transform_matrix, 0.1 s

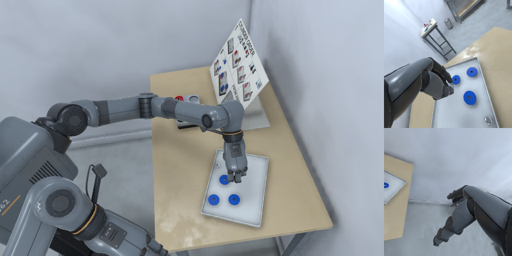R 505 -3 309, 0 0 -100, 100 0 0, 96, tips 17 -13 122, 29 106 123, 6 107 125, -18 107 121. L 579 357 91, 1 0 -100, -57 82 -1, 7, tips 16 -36 124, 25 -61 124, 6 -57 124, -13 -41 61. Base. Camera 725 -72 915, -34 53 -78, 89 45 -9
right matrix: 0.001 1.000 -0.001 0.505 1.000 -0.001 0.002 -0.003 0.002 -0.001 -1.000 0.309; gripper: 0.096; thumb: 0.017 -0.013 0.122; index: 0.029 0.106 0.123; middle: 0.006 0.107 0.125; ring: -0.018 0.107 0.121
left matrix: -0.818 -0.575 0.011 0.579 -0.575 0.818 0.001 0.357 -0.009 -0.006 -1.000 0.091; gripper: 0.007; thumb: 0.016 -0.036 0.124; index: 0.025 -0.061 0.124; middle: 0.006 -0.057 0.124; ring: -0.013 -0.041 0.061
base: 0.000 0.000 0.000

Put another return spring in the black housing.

right matrix: 0.001 1.000 0.000 0.505 1.000 -0.001 0.001 -0.003 0.001 0.000 -1.000 0.309
left matrix: -0.820 -0.573 0.002 0.535 -0.573 0.820 -0.002 0.385 -0.001 -0.003 -1.000 0.091; gripper: 0.000; thumb: 0.017 -0.040 0.123; index: 0.025 -0.059 0.124; middle: 0.006 -0.055 0.124
